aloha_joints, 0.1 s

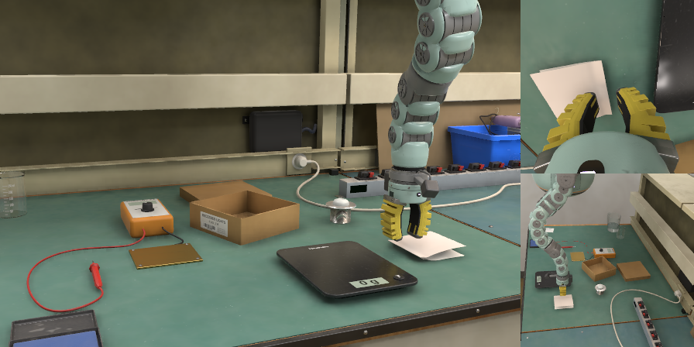R joints -78 -15 7 22 14 -15 -11, 280 -30 44, 0 0 -100, -100 1 0, 28. Torso joints 882. Camera -346 -891 373, 35 91 -21, 93 -36 1
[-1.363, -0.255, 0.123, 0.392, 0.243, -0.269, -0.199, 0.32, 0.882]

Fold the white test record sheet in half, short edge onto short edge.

[-1.358, -0.254, 0.114, 0.396, 0.224, -0.276, -0.198, 0.30, 0.882]
